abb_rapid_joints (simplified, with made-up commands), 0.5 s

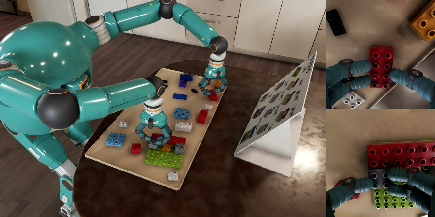R joints 128 48 -94 97 101 -75 62, 507 -43 34, -1 -1 -100, 97 22 -1, 18, tips 0 -18 130, 12 17 131, -12 17 131. L joints 125 74 -108 78 -71 71 62, 604 353 25, 0 0 -100, 79 61 0, 24, tips 0 21 130, 12 -20 131, -12 -20 131. Torso joints 327. Base. Camera 832 -648 722, -34 71 -62, 90 43 0
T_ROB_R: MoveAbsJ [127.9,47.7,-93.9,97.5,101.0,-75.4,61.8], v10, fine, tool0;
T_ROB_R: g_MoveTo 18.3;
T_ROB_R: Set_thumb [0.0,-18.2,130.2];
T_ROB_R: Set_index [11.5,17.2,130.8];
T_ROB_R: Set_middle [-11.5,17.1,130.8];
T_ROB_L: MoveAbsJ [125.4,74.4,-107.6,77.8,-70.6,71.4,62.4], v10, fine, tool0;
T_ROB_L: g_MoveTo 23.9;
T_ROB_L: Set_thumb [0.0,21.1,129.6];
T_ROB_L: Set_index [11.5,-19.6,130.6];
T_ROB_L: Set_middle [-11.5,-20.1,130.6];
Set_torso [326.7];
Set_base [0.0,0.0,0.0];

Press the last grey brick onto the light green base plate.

T_ROB_R: MoveAbsJ [126.2,46.8,-94.4,96.6,99.8,-74.4,61.6], v30, fine, tool0;
T_ROB_R: g_MoveTo 3.6;
T_ROB_R: Set_thumb [0.0,-12.2,127.1];
T_ROB_R: Set_index [11.5,12.8,128.9];
T_ROB_R: Set_middle [-11.5,12.8,129.0];
T_ROB_L: MoveAbsJ [125.3,74.2,-107.5,77.3,-70.5,71.4,62.2], v10, fine, tool0;
T_ROB_L: g_MoveTo 24.0;
T_ROB_L: Set_thumb [0.0,21.7,129.3];
T_ROB_L: Set_index [11.5,-20.1,130.9];
T_ROB_L: Set_middle [-11.5,-20.2,131.0];
Set_base [-0.1,0.2,0.0];
